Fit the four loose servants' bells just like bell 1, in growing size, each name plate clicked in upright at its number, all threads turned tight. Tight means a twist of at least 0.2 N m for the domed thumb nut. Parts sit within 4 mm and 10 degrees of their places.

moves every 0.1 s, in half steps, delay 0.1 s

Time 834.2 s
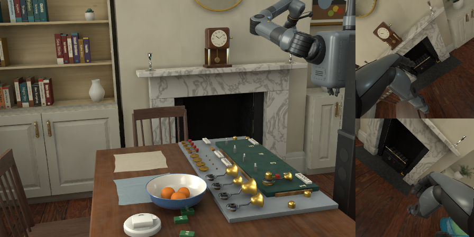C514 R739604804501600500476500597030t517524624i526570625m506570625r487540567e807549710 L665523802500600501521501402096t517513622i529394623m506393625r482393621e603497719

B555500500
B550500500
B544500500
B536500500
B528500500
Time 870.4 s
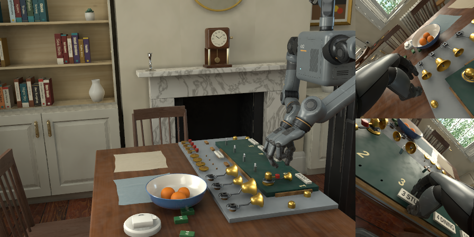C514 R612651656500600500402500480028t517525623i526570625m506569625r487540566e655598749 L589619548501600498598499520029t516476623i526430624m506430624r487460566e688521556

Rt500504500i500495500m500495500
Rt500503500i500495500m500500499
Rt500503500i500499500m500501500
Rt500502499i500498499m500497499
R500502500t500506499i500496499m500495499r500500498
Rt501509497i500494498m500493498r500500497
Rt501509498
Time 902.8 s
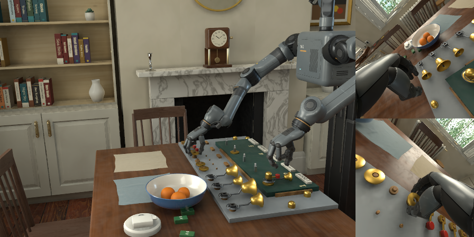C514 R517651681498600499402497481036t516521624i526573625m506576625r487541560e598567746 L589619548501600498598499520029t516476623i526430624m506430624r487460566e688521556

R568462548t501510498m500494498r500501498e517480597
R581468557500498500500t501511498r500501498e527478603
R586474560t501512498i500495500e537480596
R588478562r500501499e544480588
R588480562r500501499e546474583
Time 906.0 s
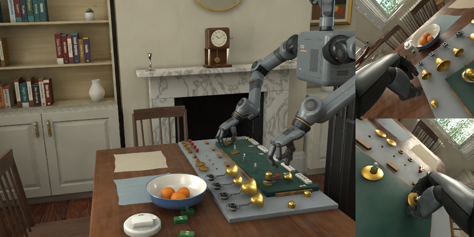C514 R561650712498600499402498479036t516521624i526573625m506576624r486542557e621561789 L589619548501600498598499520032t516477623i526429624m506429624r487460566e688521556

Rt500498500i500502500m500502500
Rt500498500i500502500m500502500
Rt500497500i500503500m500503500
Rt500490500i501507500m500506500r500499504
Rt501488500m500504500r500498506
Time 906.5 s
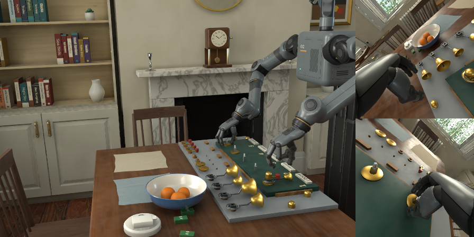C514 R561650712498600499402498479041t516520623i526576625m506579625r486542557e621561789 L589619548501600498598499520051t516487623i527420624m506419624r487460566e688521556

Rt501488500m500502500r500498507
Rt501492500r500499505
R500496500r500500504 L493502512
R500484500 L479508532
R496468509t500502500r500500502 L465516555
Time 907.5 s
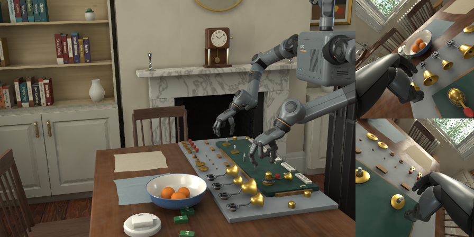C514 R558637721498600500402498480055t517511623i527582625m506582625r487540567e622549796 L576624569500600498598500519051t516487623i527420624m506419624r487460566e683544558

R473438577501500498500 L446522586
R475442577 L446524586e443564534
R476450566 L446524585501500502500e440556538
R482464550 L446522585
R490478532 L446522585
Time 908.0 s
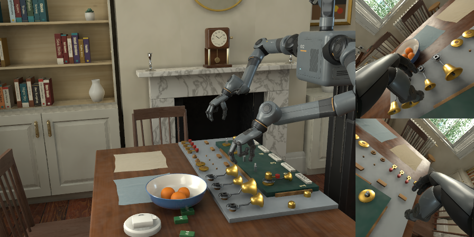C514 R551621742499600500402500480054t517511623i527582625m506582625r487540567e628528804 L560631592500600498598500519051t516487623i527420624m506419624r487460566e667563566

R495490514 L446524585
R499498502 L446524585
L446524585
L446522586e436524562
L446522586501500502500e437518566
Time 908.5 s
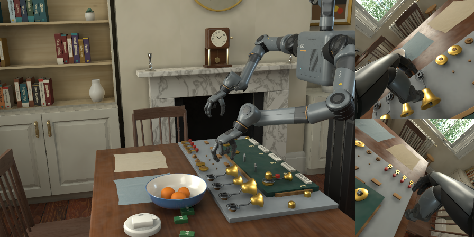C514 R549618746500600500402500480054t517511623i527582625m506582625r487540567e630525805 L545637616500600498598501519051t516487623i527420624m506419624r487460566e650575582

L446524585e440514571
L446526586e442508579
R500500500499500498500 L448526584e443502583
L449528582
L458530567
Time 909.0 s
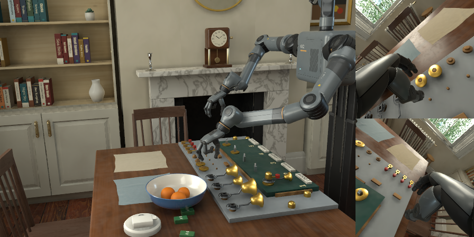C514 R549618746500600500402500480054t517511623i527582625m506582625r487540567e630525804 L529644639499600497598501519051t516487623i527420624m506419624r487460566e632578603

L471530547
L486522524
L496510507
hold
hold
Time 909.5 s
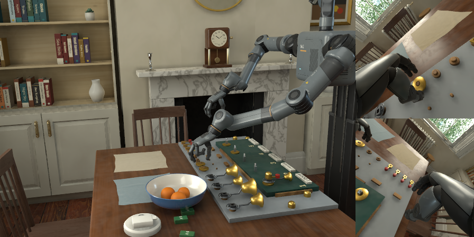C514 R549618746500600500402500480054t517511623i527582625m506582625r487540567e630525804 L522650651499600497598502519051t516487623i527420624m506419624r487460566e625577618

hold
hold
L500510500
L500518500501498502500
L498520501
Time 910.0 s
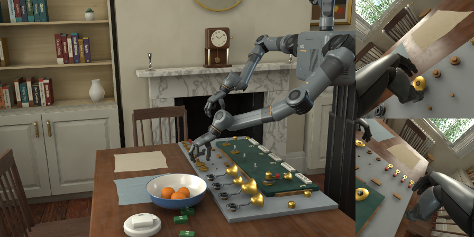C514 R549618746500600500402500480054t517511623i527582625m506582625r487540567e630525804 L522651650498600497598502519051t516487623i527420624m506419624r487460566e625577618

L500518500
L500514500
L500510500
L501504502
hold
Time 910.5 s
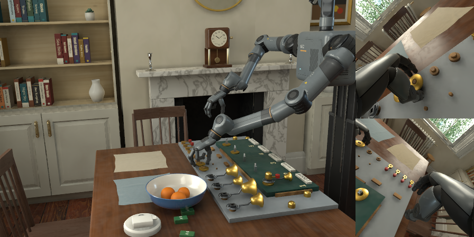C514 R549618746500600500402501480054t517511623i527582625m506582625r487540567e630525804 L522655650498600498598503520051t516487623i527420624m506419624r487460566e625577621

hold
Lt501494500i500505500m500505500
hold
hold
Lt500496500i500504500m500504500
Li500504500m500504500
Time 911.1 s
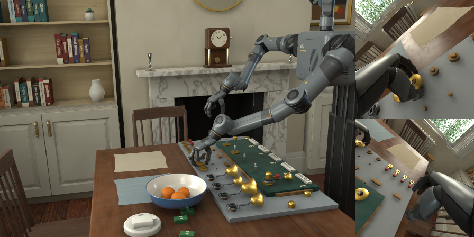C514 R549618746500600500402500480054t517511623i527582625m506582625r487540567e630525804 L522655651498600498598503520042t517482623i526424624m506423624r487460566e625577621

Lt500502500i500504500m500499500
Li500504500
Lt500497500i500499500m500502500
Lt500492499i500502499m500505499r500499498
Lt501488499i500503499m500506499r500500497
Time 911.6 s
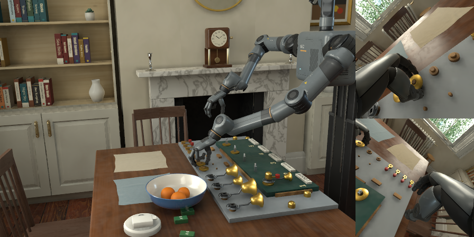C514 R549618746500600500402501480054t517511623i527582625m506582625r487540567e630525804 L522655651498600498598503520041t517483623i526428625m506424624r487460566e625577621

L499494498t501492499m500504499
L499482498t501492499i500504500m500505499r500500497
L506470500t500493499r500500497
L520462499
L547460496r500500497e532514440
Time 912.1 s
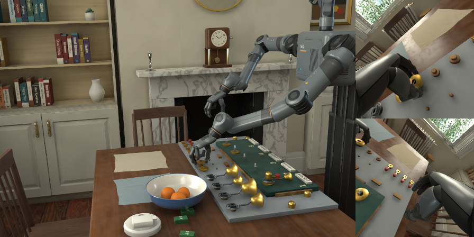C514 R549618746501600500402501480054t517511623i527582625m506582625r487540567e630525804 L522652651498600498598503520037t517480623i526428624m506425624r487460562e626578619

L575462495e551520427
L595468494t501491499i500504499m500506499r500499497e564524429
L602472494e571524438
L602478496t501490498i500505499r500499498e571518446
L602480496t501489498r500499499e570514453
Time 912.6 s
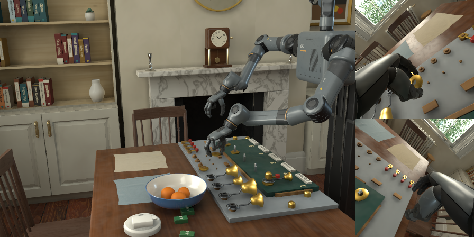C514 R549618746501600500402501480054t517511623i527582625m506582625r487540567e630525804 L543643649497600498598503520037t517480624i526429624m506426625r487459558e640583601

L602484496499498498500e570510459
L602490496e569508463
L586498498e559504472
L560510499
L533514500
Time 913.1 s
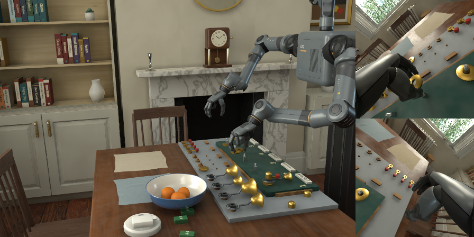C514 R549618746501600500402501480054t517511623i527582625m506582625r487540567e630525804 L570639649497600498598503521036t517480623i526429624m506426625r487458557e659586590

L513508501
hold
hold
hold
L501508502
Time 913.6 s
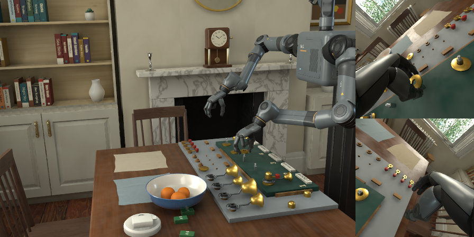C514 R549618746501600500402501480054t517511623i527582625m506582625r487540567e630525804 L574641649498600498598503521036t517480623i526429624m506426625r487458557e662586590

L501516502
L502520501
L500520500
L500520500
L500518500
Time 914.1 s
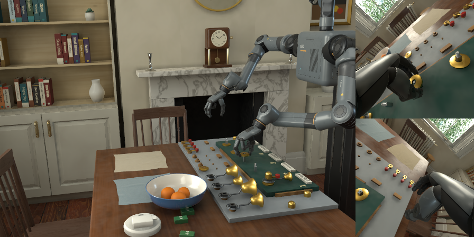C514 R549618746500600500402501480054t517511623i527582625m506582625r487540567e630525804 L574645649498600498598503521036t517480623i526429624m506426625r487458557e663587591

L500518500
L500520500
L502518499
L501512502
L500508500
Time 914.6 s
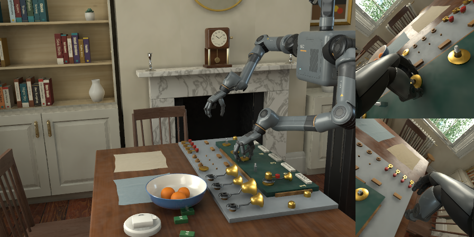C514 R549618746500600500402501480054t517511623i527582625m506582625r487540567e630525804 L574650649498600498598503521036t517480623i526429624m506426625r487458557e663588592

hold
hold
hold
Lt501495499i500502500m500503499
Lt500499500i500500501m500501500
Lt500501500i500499500m500499500
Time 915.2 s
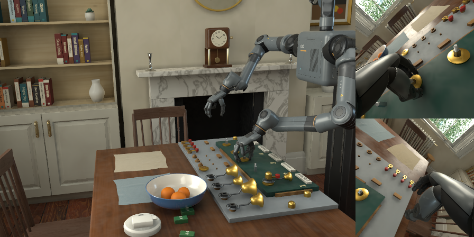C514 R549618746500600500402500480054t517511623i527582625m506582625r487540567e630525804 L574651649498600498598502521037t517480623i526428624m506425625r487458557e663588592

Lt500502500i500499500m500498500
Lt500503500i500498499m500498500
Lt500503500i500497500m500497500
Lt500508500i501492500m500494500r500501504
Lt500509500r500501505
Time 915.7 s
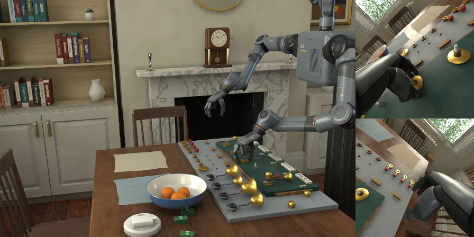C514 R549618746500600500402500480054t517511623i527582625m506582625r487540567e630525804 L574651649498600498598503521042t517482623i526425624m506422625r487458557e663588592

Lt500510500r500501505
Lt500508500i500498500r500501505
Li500499500r500501505
hold
L502496499t501502501
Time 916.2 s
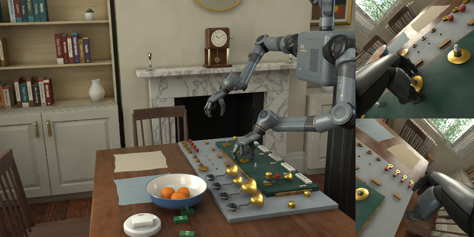C514 R549618746500600500402500480054t517511623i527582625m506582625r487540567e630525804 L574651649498600498598503521057t517492623i527419625m506418625r487460565e663588592

L502484499t501501501e498494492
L498464499t500497500e493492487
L489448497t500496500e489490488
L464444491t500496500e475488492
L431450483t500498500e454484498
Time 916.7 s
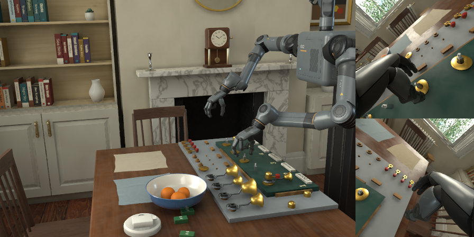C514 R549618746500600500402500480054t517511623i527582625m506582625r487540567e630525804 L572642648498600498598503521056t517490624i527418625m506418625r487460566e662587590

L407470477e439484506
L396492473500502500500e436484515
L395510472e438484523
L397520471e438482531
L400530472e437482537
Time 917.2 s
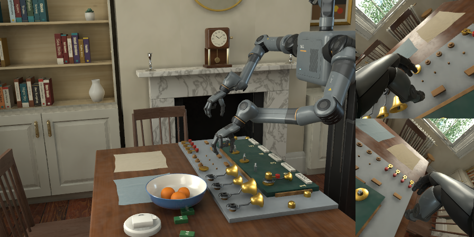C514 R549618746500600500402500480054t517511623i527582625m506582625r487540567e630525804 L546639641498600498598502520054t517489624i527418625m506418625r487460566e646582593

L403536476
L422542479
L451544486500502500500
L478534493
L493514498
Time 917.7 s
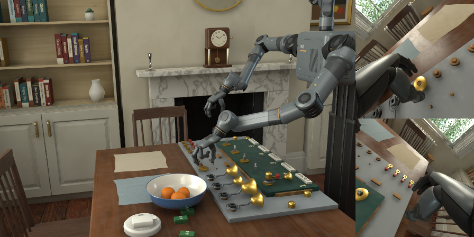C514 R549618746501600500402501480054t517511623i527582625m506582625r487540567e630525804 L526649636499600498598501519054t517489624i527418625m506418625r487460567e631578605

hold
hold
hold
L500512500501500502500t500498500i500501500m500501499
L502522499t500494500i500503500m500503499r500500499
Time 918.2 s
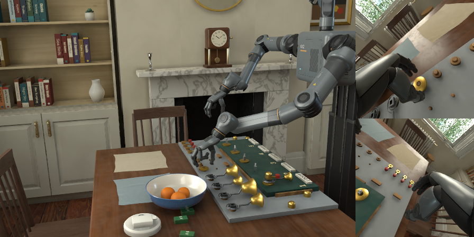C514 R549618746500600500402500480054t517511623i527582625m506582625r487540567e630525804 L525650636498600498598502519054t517489624i527418625m506418625r487460567e630578606

L502522499t500499500i500501500m500501500r500499500
L500518500m500501500
L500516500r500500501
L500512500t500501500
hold
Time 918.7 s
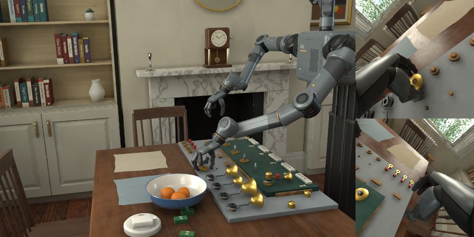C514 R549618746500600500402500480054t517511623i527582625m506582625r487540567e630525804 L525655636498600498598502519051t517487624i527420625m506420624r487460567e630579609

L502502499
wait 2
Lt500497500i500503500m500502500
Lt500495500i500505500m500505500
L500502500
Lt500495500i500505500m500505500
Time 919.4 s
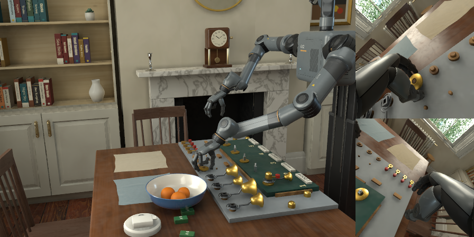C514 R549618746500600500402500480054t517511623i527582625m506582625r487540567e630525804 L525656636498600498598502519047t517486624i526423625m506423624r487460567e630579609

Lt500495500i500505500m500505500
Li500505500m500499500
Lt500495500i500499500
Lt500494500
hold
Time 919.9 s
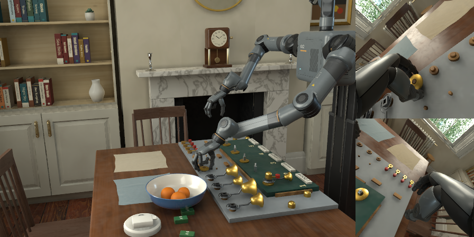C514 R549618746500600500402500480054t517511623i527582625m506582625r487540567e630525804 L525656636498600498598502519044t516485624i526426625m506423624r487460567e630579609

Lt500493500
Lt500493499
hold
Lt501493499
Lt501496500i500502500m500501500r500500499
Lt501493499i500504500m500504500r500500498
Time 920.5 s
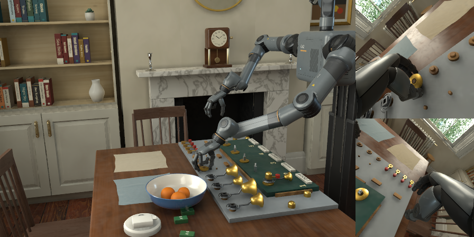C514 R549618746500600500402500480054t517511623i527582625m506582625r487540567e630525804 L525656636498600498598502519040t516480624i526425625m506423625r487460567e630579609

Lt501489498i500506499m500506499r500500497
L499500498m500505499r500500497
L499490498t501488498i500505499m500505499r500500497
L499478498t501490498m500504499r500500497
L507464496t501492499i500504500r500500497
L521456492r500500497
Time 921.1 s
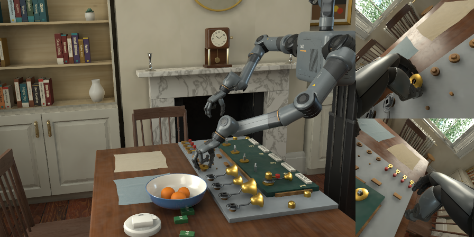C514 R549618746501600500402501480054t517511623i527582625m506582625r487540567e630525804 L526653636498600498598502519037t517479623i526426625m506424625r487460562e630579608

L545456484500498500500r500500497e538500440
L572460473
L587468469t500491498r500499498
L593474467t500489498i500505499m500505499
L595482467
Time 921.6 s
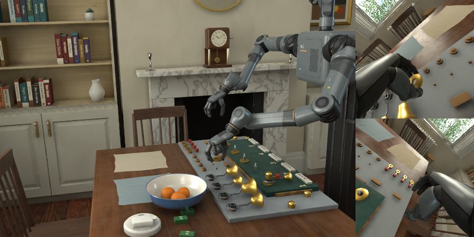C514 R549618746501600500402501480054t517511623i527582625m506582625r487540567e630525804 L543642630498600498598503520037t516479624i526426625m506424625r487459558e643580592

L593486467t501489498r500499499e578488442
L595488467e577482445
L595490467r500499499e580480450
L593496467e580476458
L586500471e574472466
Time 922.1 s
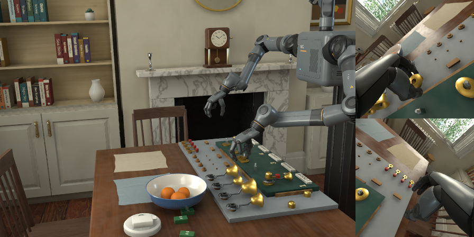C514 R549618746501600500402501480054t517511623i527582625m506582625r487540567e630525804 L568639621498600498598503520037t516478623i526427625m506424625r487458557e666577577

L565508479e554480478
L540514486e532490489
L517512494
hold
hold
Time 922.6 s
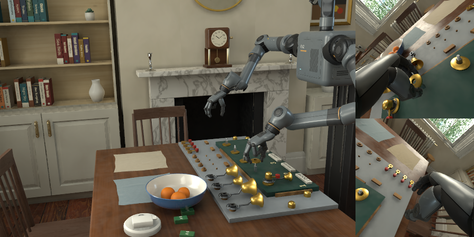C514 R549618746500600500402500480054t517511623i527582625m506582625r487540567e630525804 L581641617498600498598502520037t516478623i526427625m506424625r486458557e679573572

hold
L502508501
L503516503
L501520502
L500518500
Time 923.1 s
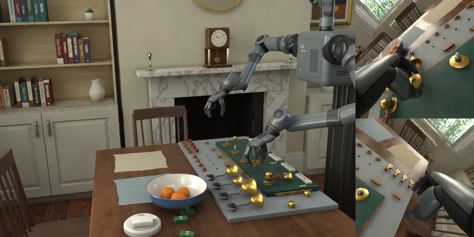C514 R549618746500600500402500480054t517511623i527582625m506582625r487540567e630525804 L581643617498600498598502520037t516478623i526427625m506424625r486458557e679574573

L500520500
L500520500
L500518500
L501518502
L502518499t503490498m500506498
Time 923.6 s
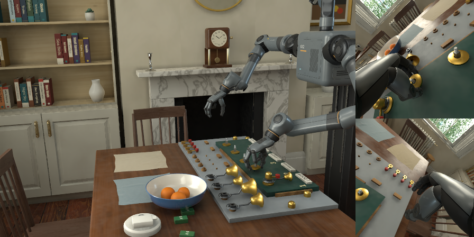C514 R549618746500600500402500480054t517511623i527582625m506582625r487540567e630525804 L581649617498600498598502520037t516478623i526427625m506424625r486458557e679576575

L502514499
L500506500
hold
hold
L500502500500498500500t501492499i500504499m500504499
Lt500497500i500501500m500501500
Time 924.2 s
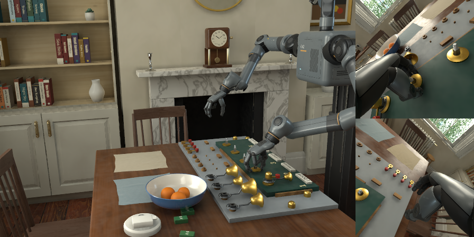C514 R549618746500600500402500480054t517511623i527582625m506582625r487540567e630525804 L581651617498600498598502520037t517479623i526427625m506425624r486458557e679577576

Lt500501500i500499500m500499500
Lt500501500i500499500m500499500
Lt500502500i500498500m500498500
Lt500503500i500498500m500498500
Lt500508500i501494500m500495500r500501502
